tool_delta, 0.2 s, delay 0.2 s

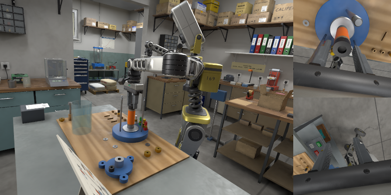R 16 150 1491, 0 100 0, 88 0 47, 47. L -52 275 839, 0 100 0, -61 0 79, 47. Base. Camera 1301, 2 26 96, 100 -9 0

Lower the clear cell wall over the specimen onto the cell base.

R500500500 L519514445500500500540 B500500500
